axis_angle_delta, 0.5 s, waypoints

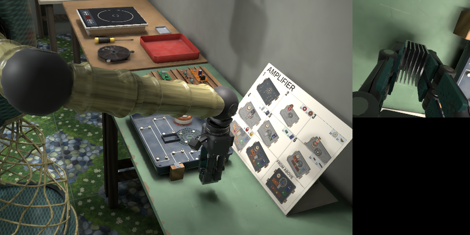R 693 -498 82, 0 0 -100, -10 100 0, 29. Base. Camera 365 -1292 822, 22 80 -55, 98 -21 8

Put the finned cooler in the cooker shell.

position: -2.8 12.9 3.2; rotation: 0.90 0.42 0.16 0.5; gripper: 2.2
base: 0.0 0.0 0.0
